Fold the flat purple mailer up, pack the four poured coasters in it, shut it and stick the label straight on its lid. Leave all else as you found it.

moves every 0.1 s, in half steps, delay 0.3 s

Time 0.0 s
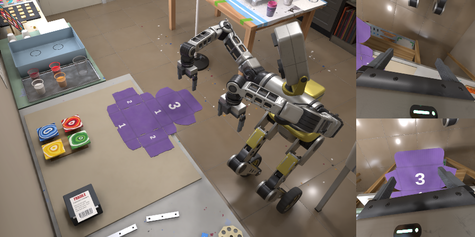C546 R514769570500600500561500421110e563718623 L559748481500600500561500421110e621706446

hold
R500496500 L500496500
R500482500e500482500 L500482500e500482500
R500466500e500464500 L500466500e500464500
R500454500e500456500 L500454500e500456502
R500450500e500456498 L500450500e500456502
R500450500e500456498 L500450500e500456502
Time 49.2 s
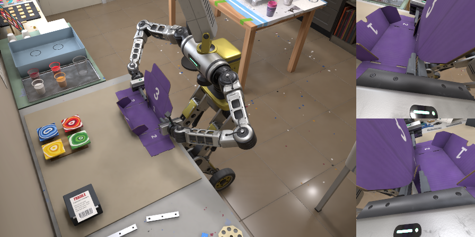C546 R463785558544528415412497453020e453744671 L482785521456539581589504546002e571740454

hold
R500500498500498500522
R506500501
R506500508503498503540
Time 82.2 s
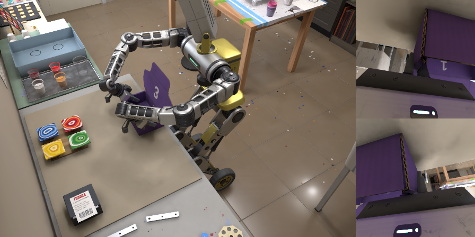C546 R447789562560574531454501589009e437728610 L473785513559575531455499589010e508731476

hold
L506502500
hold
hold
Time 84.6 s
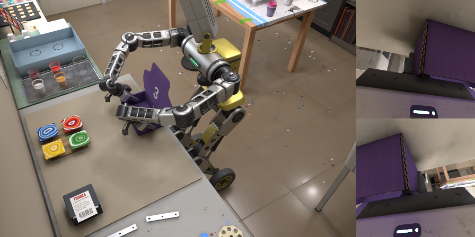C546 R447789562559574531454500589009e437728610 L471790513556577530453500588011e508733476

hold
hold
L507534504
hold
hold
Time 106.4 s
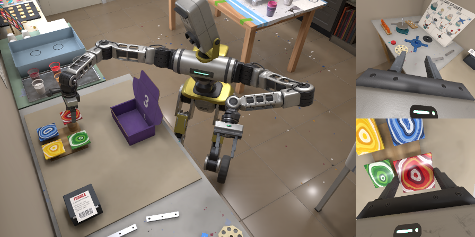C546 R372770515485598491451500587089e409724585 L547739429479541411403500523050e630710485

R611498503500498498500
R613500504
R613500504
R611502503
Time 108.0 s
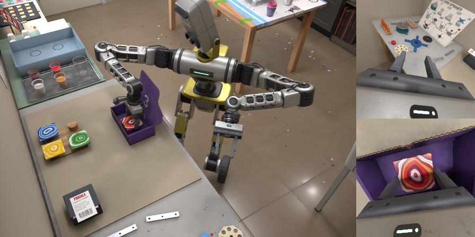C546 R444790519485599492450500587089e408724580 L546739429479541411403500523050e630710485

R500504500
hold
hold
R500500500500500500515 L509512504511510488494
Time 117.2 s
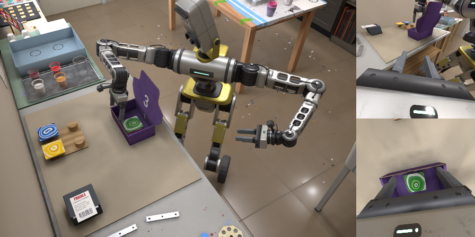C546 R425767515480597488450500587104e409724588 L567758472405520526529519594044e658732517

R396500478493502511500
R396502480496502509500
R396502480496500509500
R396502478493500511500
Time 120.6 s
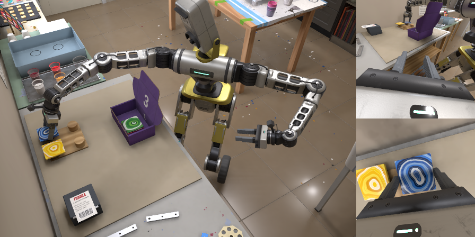C546 R343785498467593481451500587089e410726561 L567758472405520526529519594044e658732517

R513412514
R543418519500500498500
R573444523503500495500
R592472521503500495500e497490569
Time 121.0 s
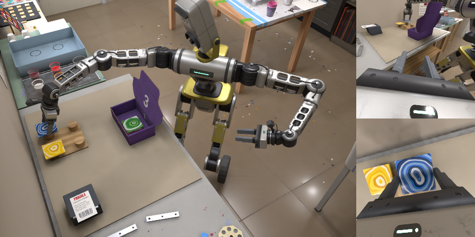C546 R344775500467593481451500587089e410723563 L567758472405520526529519594044e658732517

R602490520503500495500e497506561
R609500519504500493500e499516553
R607502519504500493500
R607502519504498493500
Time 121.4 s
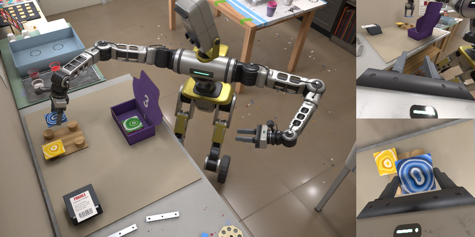C546 R357765504469593482451500587089e409719576 L567758472405520526529519594044e658732517

R607500519504498493500
R609500518504500493500
R609500518504500493500
R609500518504500493500
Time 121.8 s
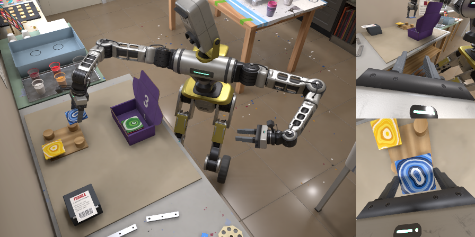C546 R384764508473595485450500587089e409723586 L567758472405520526529519594044e658732517

R609502519504500491500
R607502519504500491500
R607502517504498493500
R609502518504498493500e501476480
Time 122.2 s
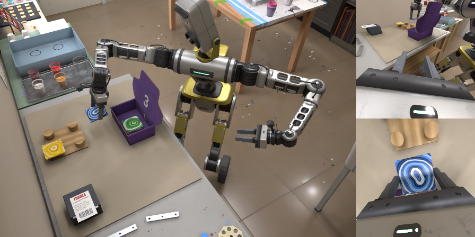C546 R404764512477596487450500587089e409724590 L567758472405520526529519594044e658732517

R607508519504500493500
R593530515504500493500
R575560513
R544586507503500497500
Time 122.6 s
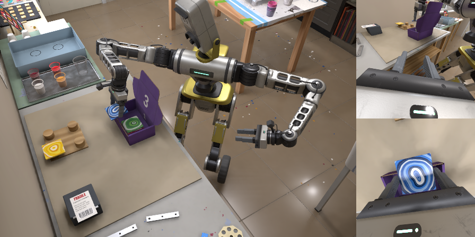C546 R430764516482598489450500587089e409722587 L567758472405520526529519594044e658732517

R516596502
R504572501
R501540502500500498507
R502520500
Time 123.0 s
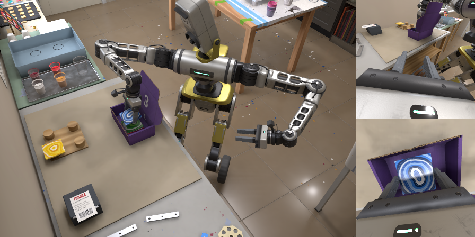C546 R443776519484598491450500587089e409720581 L567758472405520526529519594044e658732517

R500512500
R500508500
R500508500
R500512500
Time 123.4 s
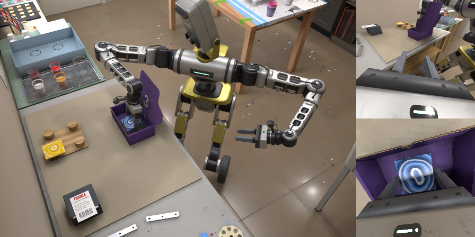C546 R444788519485599491450500587090e408723580 L567758472405520526529519594044e658732517

R500512500
hold
hold
hold
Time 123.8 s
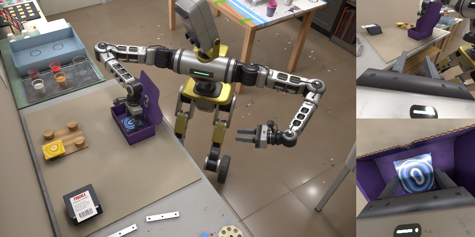C546 R444790519485598492450500587090e408724580 L567758472405520526529519594044e658732517

R500502500498500500514
hold
R500500500500500498500
hold
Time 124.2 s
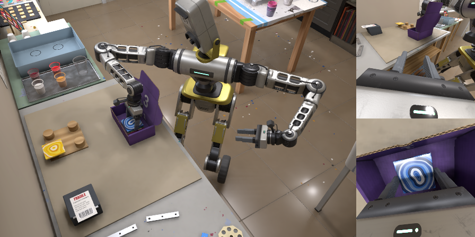C546 R444790519484598491450500587091e408724579 L567758472405520526529519594044e658732517

R500490500
R500472500e501486504
R500444500
R499416498
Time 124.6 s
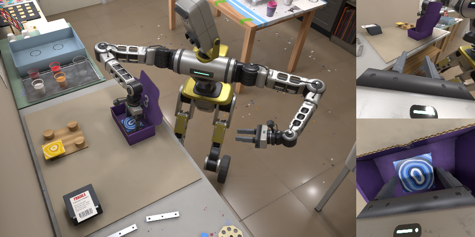C546 R444790519485599491450500587104e408724580 L567758472405520526529519594044e658732517

R482412489500500502500
R455426476497500505500
R431452462496500507500
R415478454496502509500
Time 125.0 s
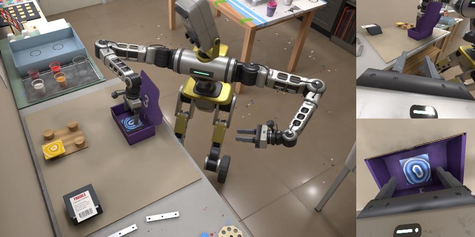C546 R443775518485598491450500587104e409721581 L567758472405520526529519594044e658732517

R408496450495502511500
R406502447493500513500
R406502447493500513500e502492486
R406502447493500513500e502486484
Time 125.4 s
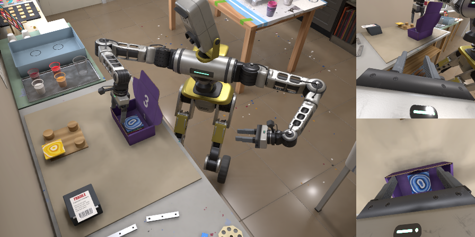C546 R427767510479597488451500587104e409719582 L567758472405520526529519594044e658732517

R406500447493502513500e502490478
R406502449493502513500
R406502447493500513500
R406502447493500513500
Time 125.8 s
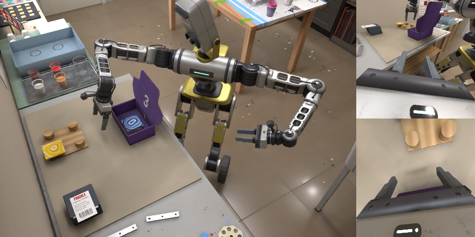C546 R406767498471594483451500587104e409718579 L567758472405520526529519594044e658732517

R406502447493500511500
R406502447493502511500
R407500445493502513500
R407500445493500513500
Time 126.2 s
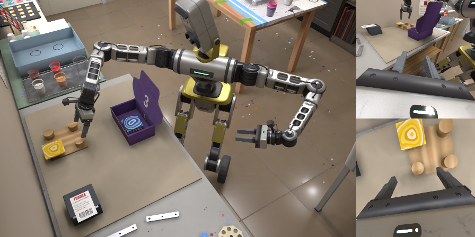C546 R385767487463591480452500587104e410717571 L567758472405520526529519594044e658732517

R428502459495500511500
R468502481
hold
R500500498
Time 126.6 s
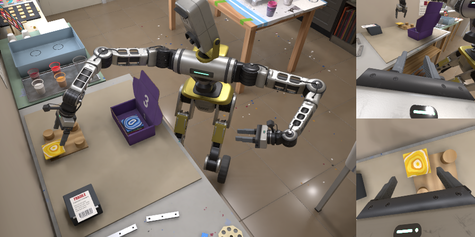C546 R367767477457587476452500588104e412717559 L567758472405520526529519594044e658732517

hold
hold
hold
R483524494501500496500
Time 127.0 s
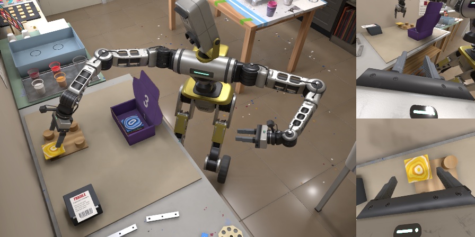C546 R363767474455586476452500588104e413718556 L567758472405520526529519594044e658732517

R467550485504500493500
R472564487504500493500
R485564492
R492552498
R498536500500500500500
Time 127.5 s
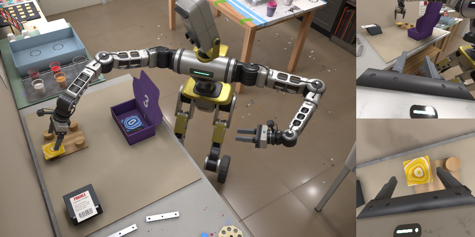C546 R359773473457587477452500588104e414720550 L567758472405520526529519594044e658732517

R500518500
hold
R500500500
R500500500500500500476
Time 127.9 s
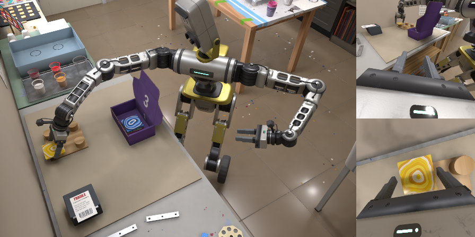C546 R357784472459588477452500588104e415726546 L567758472405520526529519594044e658732517

hold
hold
hold
hold
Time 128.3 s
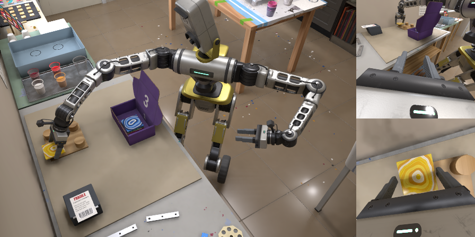C546 R357785472459588477452500588089e415726546 L567758472405520526529519594044e658732517

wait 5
R500488502
R500470502
R504436509e496464516
R514410518
R541418533503500497500
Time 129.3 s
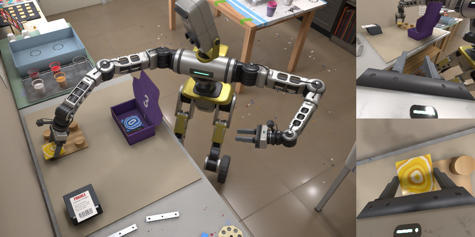C546 R357784472459588477452500588089e415726547 L567758472405520526529519594044e658732517

R569444544504498493500
R587472549504498491500
R596492551506500491500
R599500550506500491500
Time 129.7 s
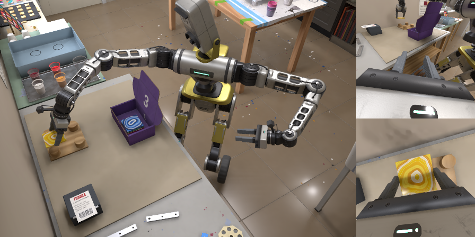C546 R362768476460589478452500588089e413717554 L567758472405520526529519594044e658732517

R601500550505500489500
R601500550505498489500
R600502552507498489500
R600500552507500489500
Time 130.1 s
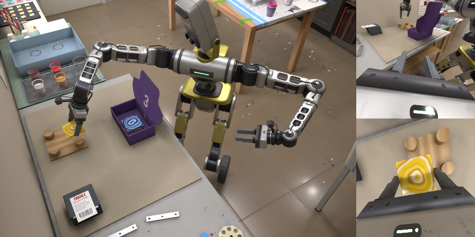C546 R382764487465592481452500588089e410716569 L567758472405520526529519594044e658732517

R601500550507500489500e499502527
R601500550507498489500e501498521
R601500550507498489500
R600500552507500489500
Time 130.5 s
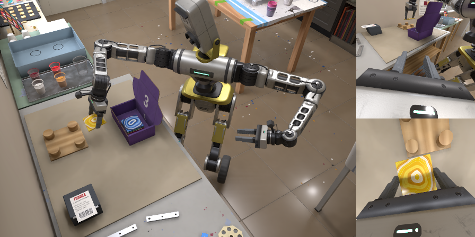C546 R407764500473595485451500587089e409719578 L567758472405520526529519594044e658732517

R598504552505500489500
R595518549505500489500
R584538542506500491500
R553570526
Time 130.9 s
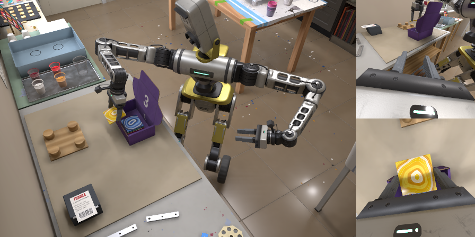C546 R429764511480597488450500587089e409719582 L567758472405520526529519594044e658732517

R524590510501500496500
R507572504
R502540500500498498507e498506500
R500522500e501496496
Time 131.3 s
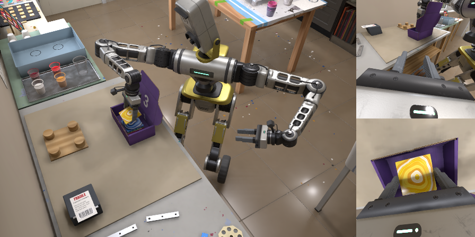C546 R443773518483598491450500587089e409720582 L567758472405520526529519594044e658732517

R500514498
R500512500
R500512500
R500516500
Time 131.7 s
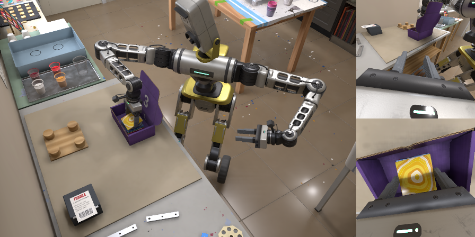C546 R444784519485599491449500586090e409722581 L567758472405520526529519594044e658732517

R500514500
R500510500
hold
hold
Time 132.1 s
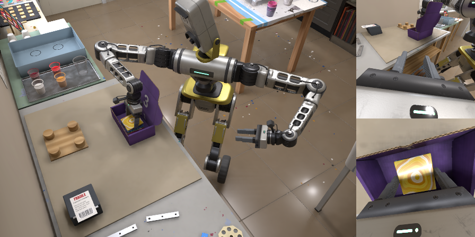C546 R444787519485598491449500586090e408722580 L567758472405520526529519594044e658732517

hold
R500502500500500500514
hold
hold
hold
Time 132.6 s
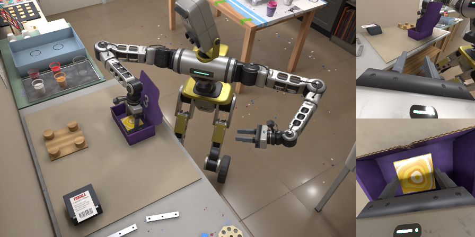C546 R444788519485598491449500586090e408723580 L567758472405520526529519594044e658732517

R500488500
R500470500
R498444500
R496414499500498498500
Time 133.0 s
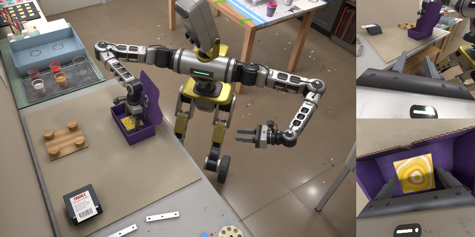C546 R444788519485598491449500586104e408723580 L567758472405520526529519594044e658732517

R487410493501484496460
R471428482504464493460
R461452476504450491460
R457468475503444488466
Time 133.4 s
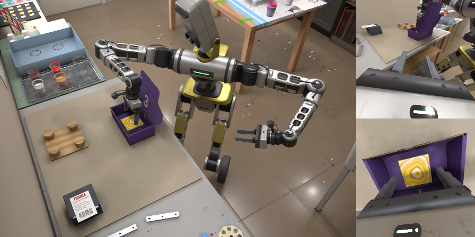C546 R443776519485599491449500586104e409721582 L567758472405520526529519594044e658732517

R455476474505442489500
R455478474504442491500
R468484481502456492500
R485494492501478496500e500494498
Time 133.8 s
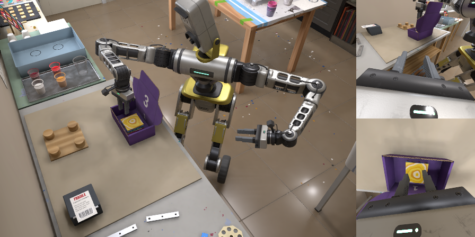C546 R436764514496599490423503564030e409721585 L567758472405520526529519594044e658732517

Re501490502
hold
hold
hold
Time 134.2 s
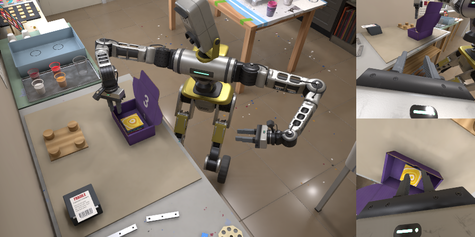C546 R429760510505600493407507537030e409720583 L567758472405520526529519594044e658732517

B500500497
B500500489
B500500478
R498500501 B500500466
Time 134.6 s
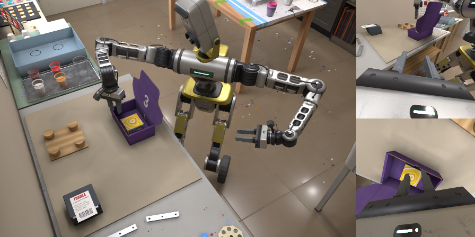C546 R429760510505600492407507537030e409719583 L567758472405520526530519594044e658732517

L498500500 B500500456
B500500446
R500500502 B500500438
B500500432
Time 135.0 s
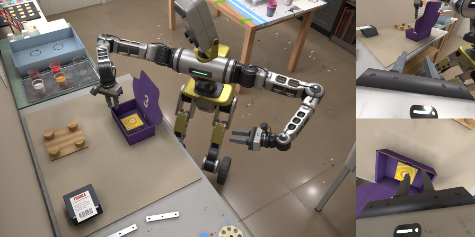C546 R424760519504600492411507544030e410719592 L559758470408520533537519591044e654732510

B500500428
B500500425
L498500500 B500500425
R500500500500502500500 B500500426
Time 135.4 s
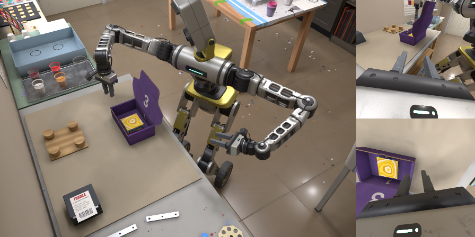C546 R415760544502600491421507561030e416719616 L538758468416520551554519582044e640732489

L500500500 B500500429
B500500433
B500500440
B500500448
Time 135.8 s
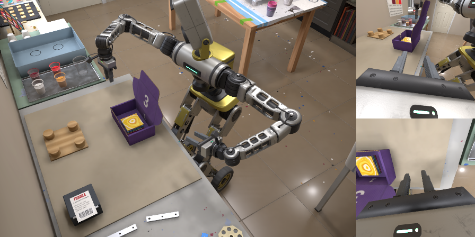C546 R412760573500600491438507578030e429719643 L513758472430520569572519567044e618732468

B500500457
R500500498 L502500500 B500500467
R500500498500498500500 B500500479
L502500499 B500500491
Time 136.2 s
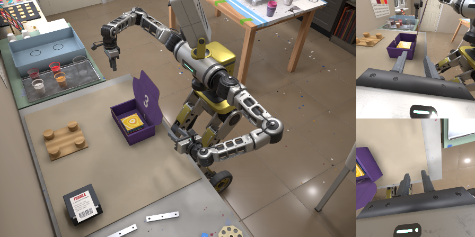C546 R414760596499600491453507588030e444719663 L496758478444520580582519553044e597732455

R499500498
hold
hold
hold
